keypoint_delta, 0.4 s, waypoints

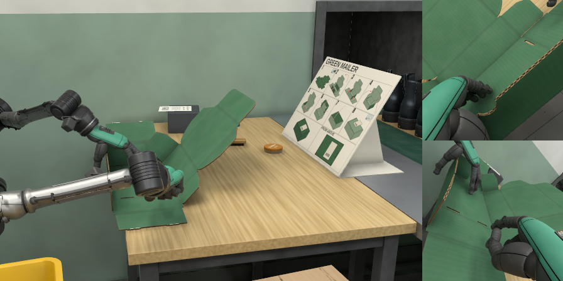R -110 434 949, 5 92 38, 8 -38 92, 0, tips 33 78 94, 29 109 122, 6 40 64, -10 38 59, -22 38 55. L -241 449 1184, 9 100 2, -99 9 -11, 96, tips 16 7 123, 21 -106 124, 4 -108 126, -12 -107 121, -27 -102 104. Base. Camera 1211, 0 29 96, 100 0 0

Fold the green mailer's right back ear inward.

R577522500500503493502504493t500500500i500500500m500500500r500499500l500500500 L503507501492497500493504500t500501500i500500500m500499501r500500500l499497498 B500500500
